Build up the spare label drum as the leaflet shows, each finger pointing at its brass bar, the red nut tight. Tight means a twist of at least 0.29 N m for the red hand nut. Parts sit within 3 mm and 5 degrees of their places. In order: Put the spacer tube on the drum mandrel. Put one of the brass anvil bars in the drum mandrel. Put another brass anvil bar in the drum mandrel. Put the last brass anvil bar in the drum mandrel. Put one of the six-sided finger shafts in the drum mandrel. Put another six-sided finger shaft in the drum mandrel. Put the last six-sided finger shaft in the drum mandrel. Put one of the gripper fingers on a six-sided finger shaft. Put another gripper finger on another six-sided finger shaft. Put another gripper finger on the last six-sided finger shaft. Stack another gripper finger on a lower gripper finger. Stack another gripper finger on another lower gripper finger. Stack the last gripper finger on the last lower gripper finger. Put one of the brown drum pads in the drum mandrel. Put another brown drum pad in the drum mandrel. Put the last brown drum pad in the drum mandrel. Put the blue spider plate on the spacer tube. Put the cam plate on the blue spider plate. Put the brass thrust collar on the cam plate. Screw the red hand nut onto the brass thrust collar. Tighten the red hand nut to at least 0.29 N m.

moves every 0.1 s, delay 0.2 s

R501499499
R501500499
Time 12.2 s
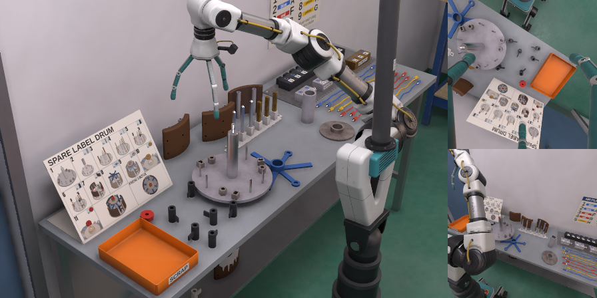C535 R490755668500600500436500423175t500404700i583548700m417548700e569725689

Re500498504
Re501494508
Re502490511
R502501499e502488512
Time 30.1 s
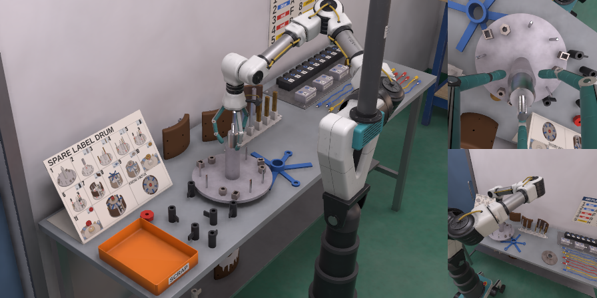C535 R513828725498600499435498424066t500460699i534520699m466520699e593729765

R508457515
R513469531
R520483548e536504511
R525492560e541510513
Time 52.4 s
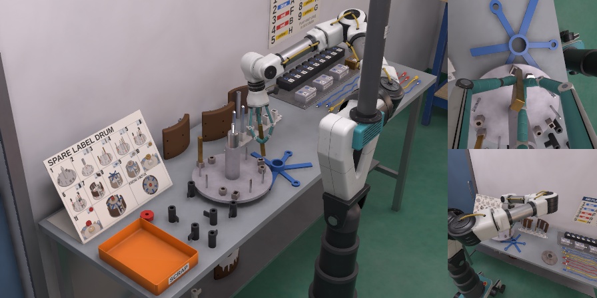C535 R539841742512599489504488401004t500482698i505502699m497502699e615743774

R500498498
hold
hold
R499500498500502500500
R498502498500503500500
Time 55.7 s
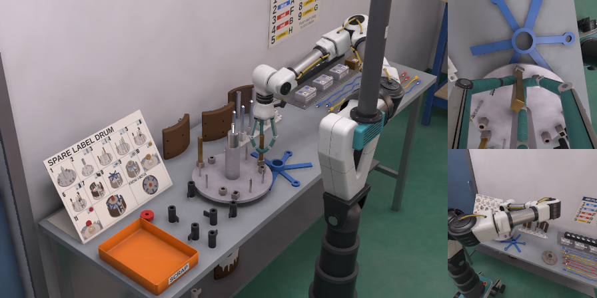C535 R539850741498600496501496400006t500481698i506502699m497502700e622748775

R500485498t500498500i501501500m498501500
R500474498t500494500i506503499m494503499
R500463499t500487501i515509500m484509500
R501456499t500483501i519512500m479512500e511481497
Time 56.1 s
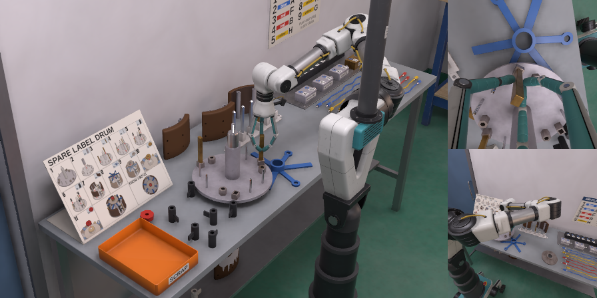C535 R539846741498600496500496400014t500477698i509504699m494504699e623747775

R500454500i515510501m482510500e510478496
R500460509500503500500t500495500
R500468521500506499500t500501500
R501477539500511499500t500503500
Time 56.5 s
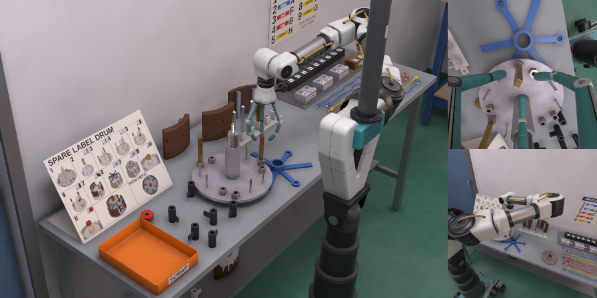C535 R539831742498600496500496400057t500461699i528516700m472516699e626740773

R501483554501515499500t500504500
R501488564501519499500t500504500
R501491569501520499500e511503500
R501495571501521499500e506502500
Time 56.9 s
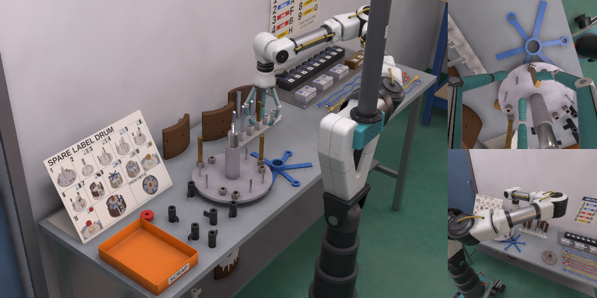C535 R540825756498600497487496401055t500464699i528517700m471517699e630739773

R501498572502520499500e502501500
R501501572502520499500
R501505571502520499500
R501510571502521499500
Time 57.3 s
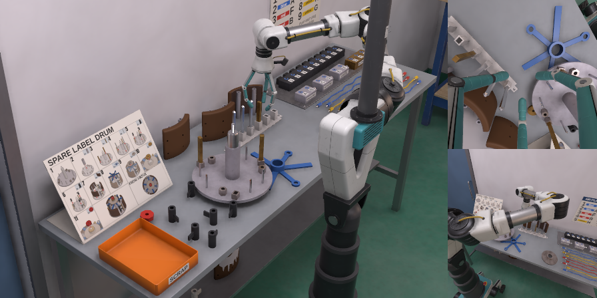C535 R540824785499600497460497408054t500466699i528517700m471517699e631740773

R501515567502520500500
R501522557502517500500e481510502
R501527544502513500500
R501527526
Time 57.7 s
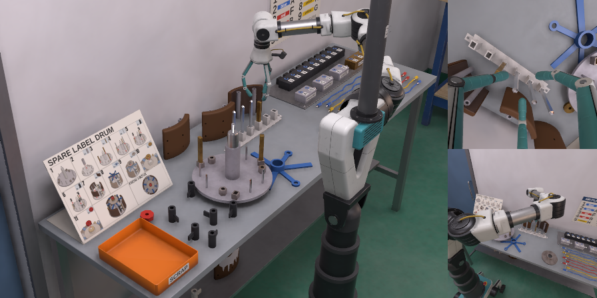C535 R540829809499600498439498420054t500466699i528517700m471517699e625743774

R500522512502504500500
R501514503
R500505499
hold
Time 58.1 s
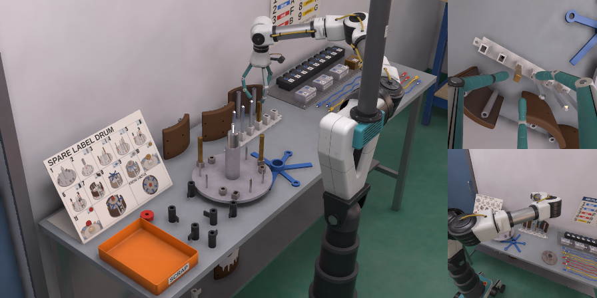C535 R540838816499600499434499425054t500466699i528517700m471517699e622746775

hold
hold
R500505499500498500500t500502500i497498500m502499500
R500513499500496500500t500505500i495497500m504498500
R500524499
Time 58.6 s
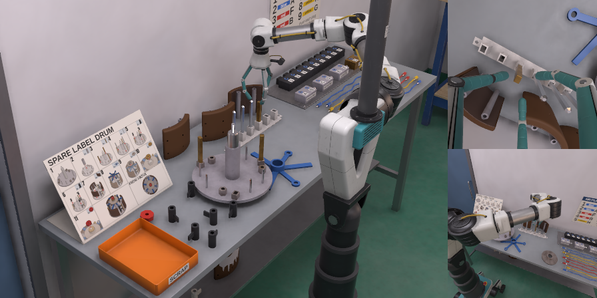C535 R540838816499600500434499425054t500466699i528517700m471517699e622747775

R499531499t500505500i495497500m504498500
R500536498t500504500i495497500m504498500e490515502
R500537498t500504500i495497500m504498500
R501531498t500504500i495497500m504498500
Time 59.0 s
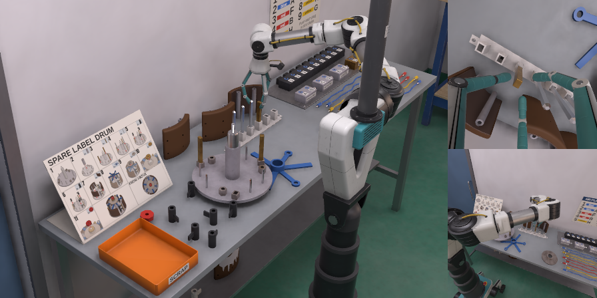C535 R540847816499600500437499423041t500472699i522513700m475514699e620751775

R501522498t500504500i495497500m504498500
R500512499t500504500i495497500m504498500
Rt500504500i495497500m504497500
Rt500504500i495497500m504497500
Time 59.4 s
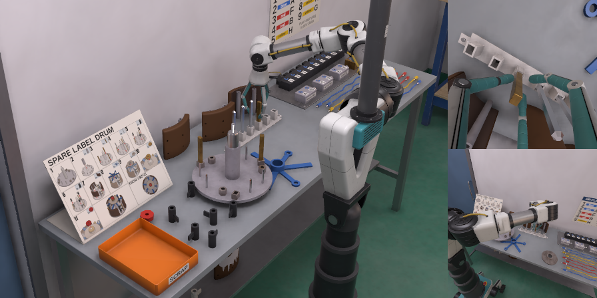C535 R540858816499600499437499423029t500478699i516509700m481512699e618755775

Rt500504500i495497500m504498500
Rt500499500i495497500m504498500
Ri495497500m504498500
R500498498t500499500i495497500m504498500
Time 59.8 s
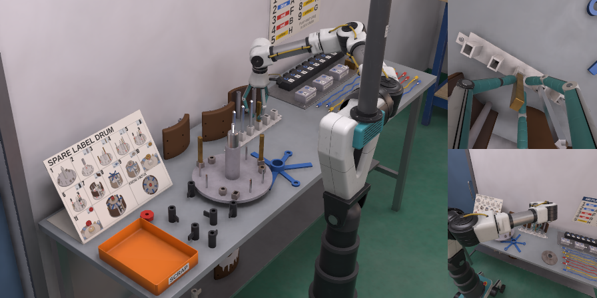C535 R540859816499600500437499423019t500481700i510506700m485509699e618755775

Ri495497500m504498500
Rm504498500
Rm504497501
Rm504497500
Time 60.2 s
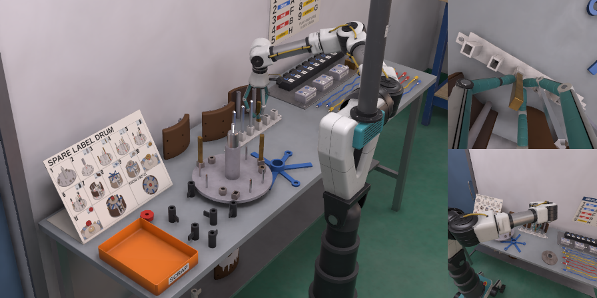C535 R540859816499600500437499423011t500479700i503502700m490506699e618755775

Rm505497500
Rt500502500i497498499m503498499
Rt500509497i488493494m511494495
Rt500516494i479488489m519489490
Rt500520493i474485486m524487487
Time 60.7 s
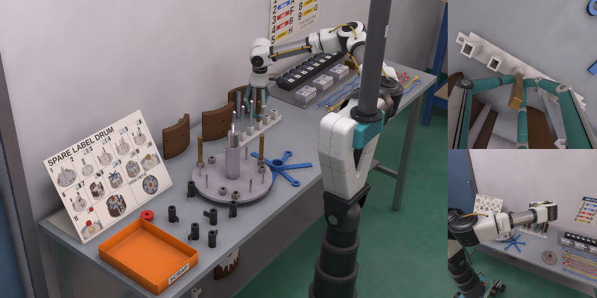C535 R540859816499600500437499423008t500479700i503502700m494503700e618755775

hold
R500496498
R500489498
R500478498
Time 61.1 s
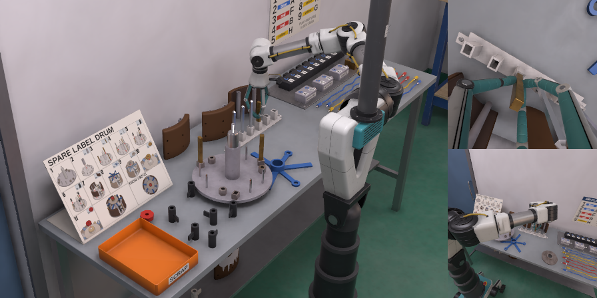C535 R540859816499600500437499423004t500482698i502501700m495502699e618755775

R500462498
R501448496e506480499
R501436488501503500500e511474498
R502432476501506499500e516471496
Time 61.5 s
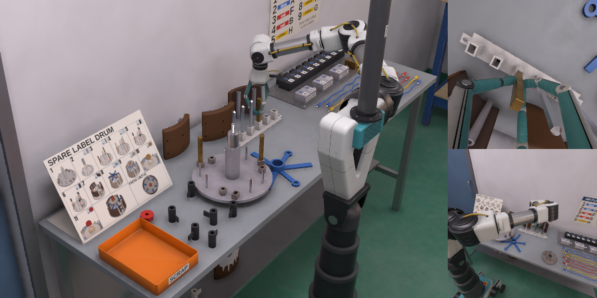C535 R540853816499600500437499423004t500482698i502501700m495502699e620753775

R502435460501511499500e521472495
R503442448501515499500
R502453437502518499500
R500461431502520499500
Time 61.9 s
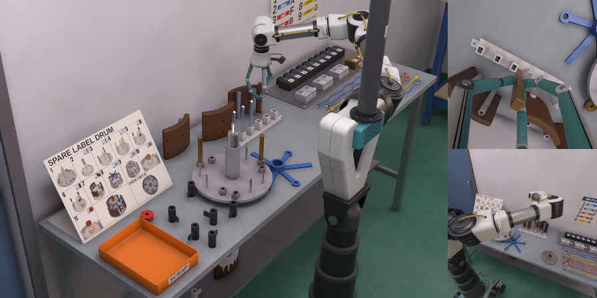C535 R540831810499600501432500427004t500482698i502501700m495502699e625743774

R497470426502522499500
R495475424502523499500e499482495
R492482422502524499500e490480495
R489485422502524499500e482478494
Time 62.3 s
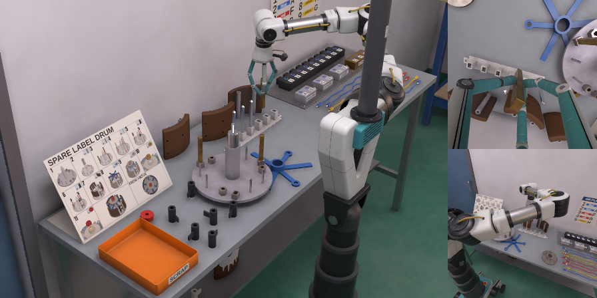C535 R540816785500600505415503447004t500482698i502501700m495502699e631735772

R487490422502524499500e473479494
R484493422501524499500e465478492
R482497423501524498500e457479490
R480501423501525498500e449479486
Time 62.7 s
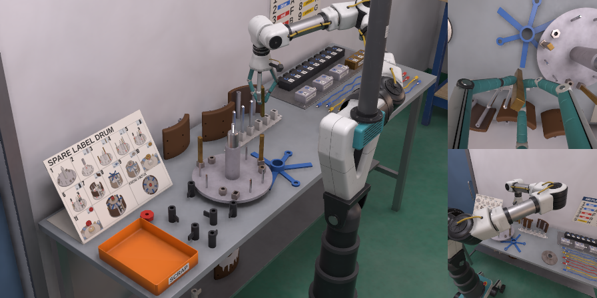C535 R538812762502600507405505470004t500482698i502501700m495502699e625728770

R477505424502524498500e443480482
R474507426502524498500e440482478
R473511428501524498500e437487474
R471516429501524498500e436493472
